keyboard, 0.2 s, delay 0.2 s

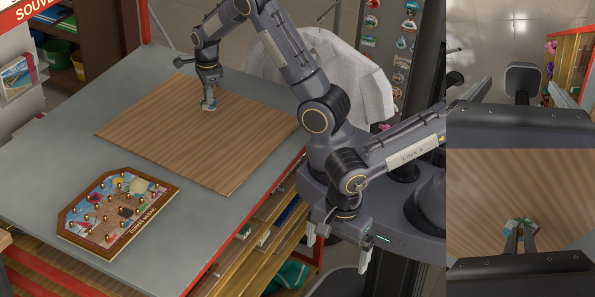R -62 1197 1703, 0 100 1, -30 -1 96, 10. L 217 1045 935, 0 100 0, -78 0 62, 110. Base. Camera 1281, -1 63 77, 100 1 0

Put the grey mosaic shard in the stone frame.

R> a26 f1 s42 e1 x10
